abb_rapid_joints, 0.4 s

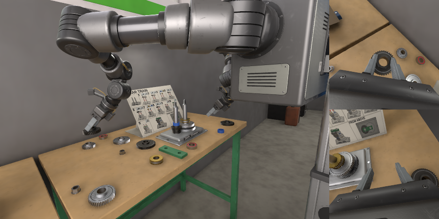R joints 94 15 -135 133 -71 -69 25, 480 -187 97, 70 9 -71, 13 -99 0, 62. L joints 98 48 -119 102 -76 -44 14, 590 490 152, 49 51 -71, 73 -69 1, 37. Torso joints 783. Base. Camera -150 630 358, 79 -57 -22, -60 -80 -6
T_ROB_R: MoveAbsJ [94.2,15.4,-135.2,133.2,-71.4,-68.7,25.0], vmax, fine, tool0;
T_ROB_R: g_MoveTo 61.9;
T_ROB_L: MoveAbsJ [97.7,48.2,-118.6,102.5,-75.8,-44.0,13.6], vmax, fine, tool0;
T_ROB_L: g_MoveTo 36.8;
Set_torso [782.7];
Set_base [0.0,0.0,0.0];

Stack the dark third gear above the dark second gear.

T_ROB_R: MoveAbsJ [78.9,47.6,-116.1,133.8,-46.0,-71.8,-28.9], vmax, fine, tool0;
T_ROB_L: MoveAbsJ [104.6,40.5,-126.3,113.4,-77.5,-42.6,23.1], vmax, fine, tool0;
T_ROB_L: g_MoveTo 26.9;
Set_torso [783.7];
Set_base [0.1,0.1,0.0];
